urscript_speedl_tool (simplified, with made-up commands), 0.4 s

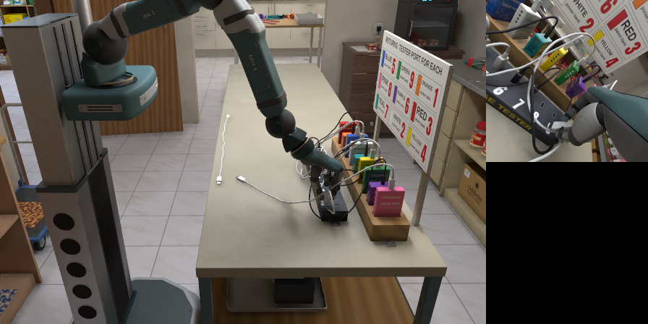R 219 571 921, 8 99 -15, 99 -10 -14, 5, tips 14 32 125, 16 58 126, 6 45 63. Base. Camera 639, -1 45 89, 100 1 0

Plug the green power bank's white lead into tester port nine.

speedl(in_tool([0.001, 0.013, -0.001, 0.02, 0.00, 0.00]), a=5)
rq_move(255)
set_thumb([0.000, 0.000, 0.000])
set_index([0.000, 0.000, 0.000])
set_middle([0.000, 0.000, 0.000])
set_base([0.000, 0.000, 0.000])
